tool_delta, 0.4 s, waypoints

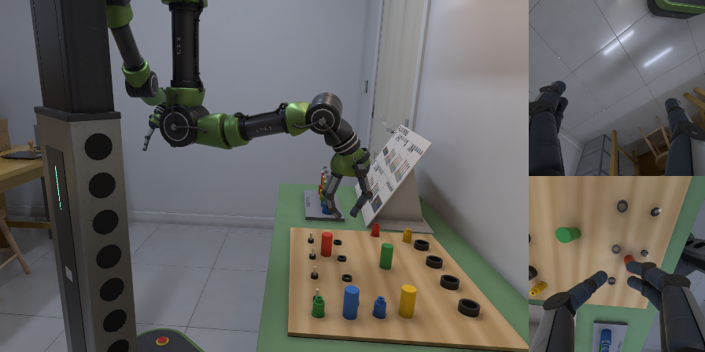R 197 302 820, -3 100 -2, -99 -3 -16, 25, tips 0 -21 145, 12 21 146, -12 21 146. L -491 335 1744, 0 100 0, -70 0 -71, 126, tips 0 75 145, 12 -74 147, -12 -74 147. Base. Camera 433, 1 26 97, 100 -2 0

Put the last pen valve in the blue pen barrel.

R674539538503498550499t500500500i500500500m500500500 L500500500500500500500 B500500500
